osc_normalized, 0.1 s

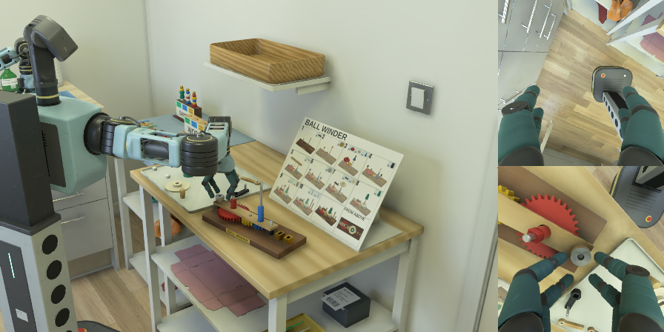R 330 -399 875, 1 -1 -100, -24 97 -1, 36, tips 19 -27 131, 19 26 131, -19 19 131, -19 -19 131. L 302 370 1046, 0 0 -100, 0 -100 0, 112, tips 19 66 131, 19 -66 131, -19 -66 131, -19 66 131. Base. Camera -961 -1182 1620, 81 43 -40, 47 -88 0

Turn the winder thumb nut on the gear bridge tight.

[-0.018, 0.016, 0.000, 0.001, 0.001, 0.352, 0.46, 0.000, 0.000, 0.000, 0.000, 0.000, 0.000, 0.000, 0.000, 0.000, 0.000, -0.006, 0.002, 0.000, 0.000, 0.000, 0.000, 0.000, 0.000, -1.00, 0.000, 0.000, 0.000, 0.000, 0.000, 0.000, 0.000, 0.000, 0.000, 0.000, 0.000, 0.000, 0.000, 0.000, 0.000]
